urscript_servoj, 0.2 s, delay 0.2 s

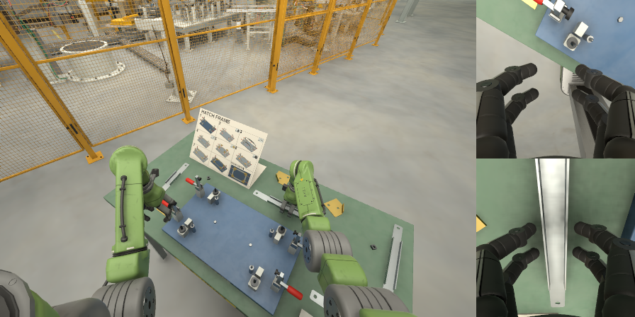R joints 0 29 16 44 145 109 -5, 613 -200 883, -1 1 -100, -87 50 1, 46, tips 19 -31 147, 18 31 146, -18 31 147, -18 -31 146. L joints 16 -31 95 53 69 -158 143, 437 298 1081, 0 0 -100, 0 -100 0, 46, tips 18 31 147, 18 -31 147, -18 -31 147, -18 31 147. Torso joints 830. Base. Camera 116 5 1680, 71 5 -70, 6 -100 0
servoj([0.0081, 0.5143, 0.2798, 0.7601, 2.5377, 1.8974, -0.0937]) # right
rq_move(162) # right
set_thumb([0.019, -0.031, 0.147]) # right
set_index([0.018, 0.031, 0.146]) # right
set_middle([-0.018, 0.031, 0.147]) # right
set_ring([-0.018, -0.031, 0.146]) # right
servoj([0.2763, -0.5493, 1.6548, 0.9285, 1.2018, -2.7595, 2.4961]) # left
rq_move(162) # left
set_thumb([0.018, 0.031, 0.147]) # left
set_index([0.018, -0.031, 0.147]) # left
set_middle([-0.018, -0.031, 0.147]) # left
set_ring([-0.018, 0.031, 0.147]) # left
set_torso([0.830])
set_base([0.000, 0.000, 0.0000])

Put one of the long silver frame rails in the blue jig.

servoj([0.0078, 0.5204, 0.2584, 0.7548, 2.5573, 1.8565, -0.0741]) # right
set_thumb([0.019, -0.031, 0.146]) # right
servoj([0.2766, -0.5504, 1.6555, 0.9289, 1.2021, -2.7598, 2.4961]) # left
rq_move(161) # left
